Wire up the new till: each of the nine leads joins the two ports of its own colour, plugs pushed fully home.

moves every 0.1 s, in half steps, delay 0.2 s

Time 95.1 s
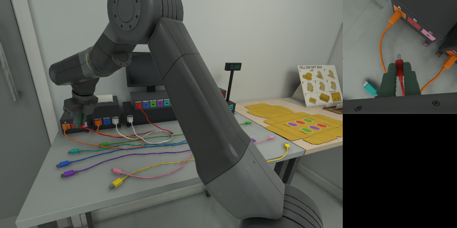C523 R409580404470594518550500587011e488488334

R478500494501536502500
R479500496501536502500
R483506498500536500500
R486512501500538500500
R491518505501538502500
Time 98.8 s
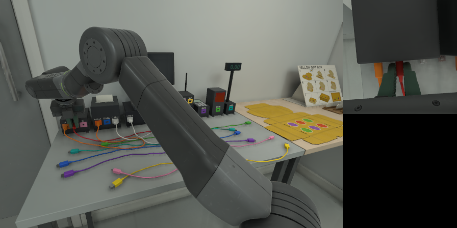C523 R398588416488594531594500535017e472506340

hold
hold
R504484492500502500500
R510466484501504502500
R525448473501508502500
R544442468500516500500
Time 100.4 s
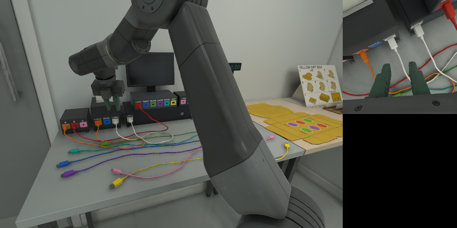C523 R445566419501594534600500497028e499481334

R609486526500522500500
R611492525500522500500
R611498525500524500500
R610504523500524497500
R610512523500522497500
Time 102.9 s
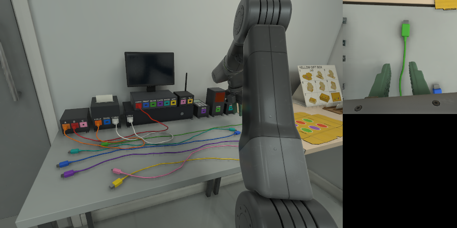C523 R591582454530594515545500411028e551486363

R539514505500510500500
R517506502
hold
R499498498
hold
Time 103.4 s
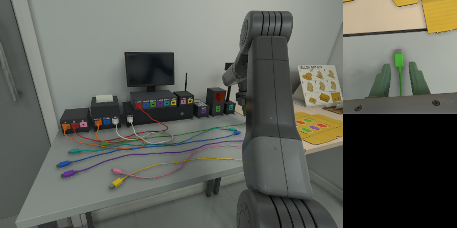C523 R603586456531594512536500407028e558492370

hold
hold
R498496497
R496496498
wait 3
R504508499
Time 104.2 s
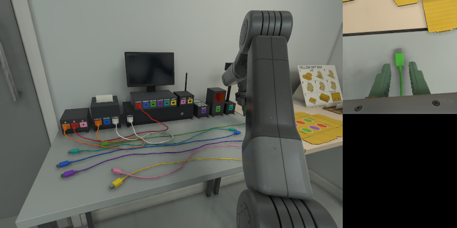C523 R603586456531594513536500407028e558492370

R510520503502502499500
R511532504502504499500
R508536504
R506534501
R502526499
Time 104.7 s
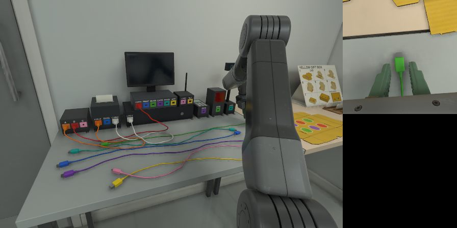C523 R605593457532594512535501406028e559495373

R499514498
hold
hold
R498498497500500500472
hold
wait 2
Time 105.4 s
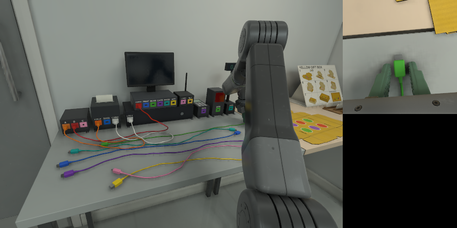C523 R606597457532594512535501406028e560497374

hold
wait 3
R500482500500498500500
R500468500500494500500
R499464498500482500500
R497466500502470499500
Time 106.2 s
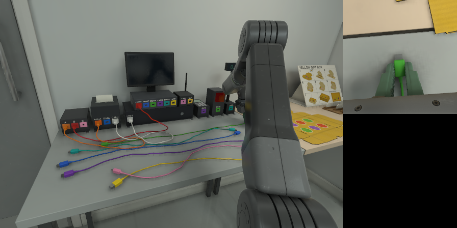C523 R605596458532594512535500406016e560497374

R494468502502464499500
R490470503500462500500
R481478505500462500500
R472484507502462499500
R468492507502462499500
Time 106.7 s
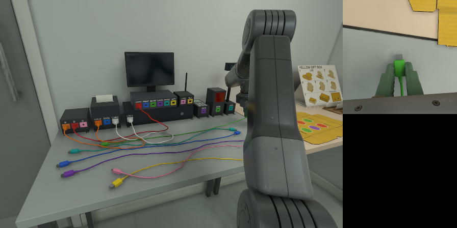C523 R604586459527594522562501421016e559490368

R466496509500462500500
R466498509500464500500
R466498509500464500500
R467498506500462500500
R467498506503462500500
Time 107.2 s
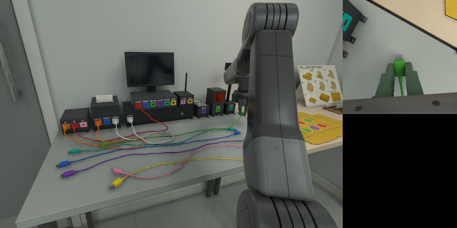C523 R596585461519593530583500445016e558489366

R467498506503462500500
R467498506500462500500
R466496509500464500500
R465498507500464500500
R465498504500462500500
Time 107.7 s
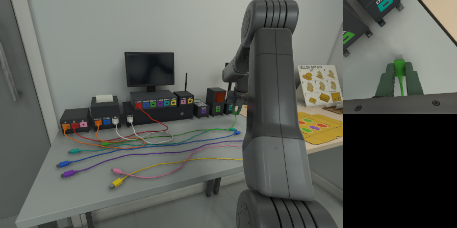C523 R587585464506593536598500481016e556488365

R467498506502462499500
R468502507502462499500
R471506508500462500500
R479512512500464500500
R487516513501470502500
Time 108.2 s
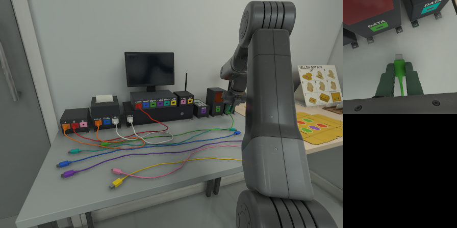C523 R578586466496593536599500513016e556488366

R491512515501482502500
R492504516
R493500511
hold
hold
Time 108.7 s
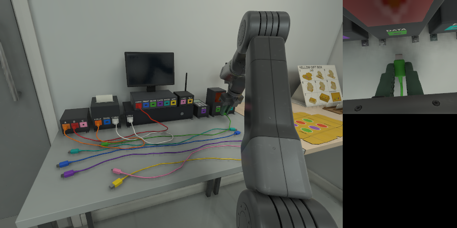C523 R575589471487593535594500534016e557493371

hold
R496496511500498497500
R492496522
R490498526
R491496525
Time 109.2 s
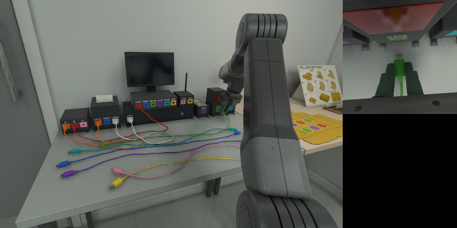C523 R574589473488593535594499535016e556494371

R492496522
R492498519
R492496519
R488498524
R488498530
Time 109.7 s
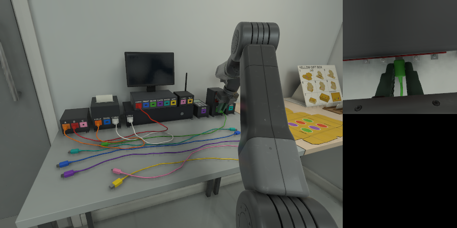C523 R572589478488593533594500535016e555498376

R486498531
R488498527
R490498526
R496498511506502501500
R500498497504502499500
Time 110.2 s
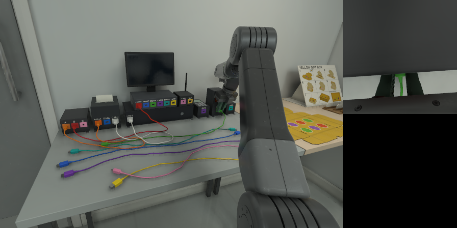C523 R572589479488594532594500535016e555501378

R501498494
hold
R498496497500500500500
hold
hold
hold
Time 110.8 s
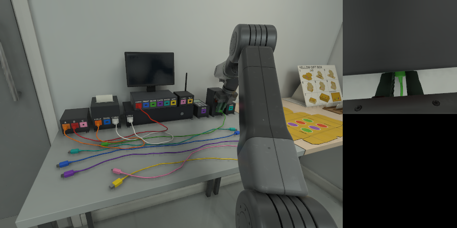C523 R572589479489594533594499535016e555499377

hold
R499498496500500500510
R499498496500500500507
hold
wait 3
R499498498
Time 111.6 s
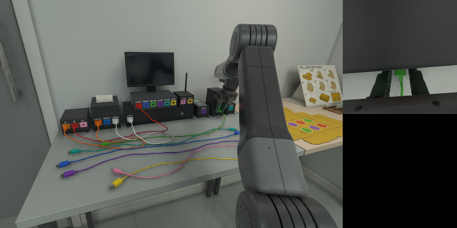C523 R572589479489594533594499535026e555499377

hold
hold
R501482492
R504466482500496500500
R502452463500488500500
R489448447500480500500
